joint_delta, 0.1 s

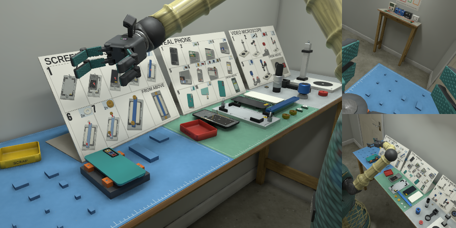R joints 148 33 32 115 51 -43 61, 656 23 1114, 2 97 -24, 100 -1 1, 112. Torso joints 476. Base. Camera 250 504 1262, 40 -84 -37, -90 -43 0

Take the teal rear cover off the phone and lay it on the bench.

R526499496533545589509500 B500500500
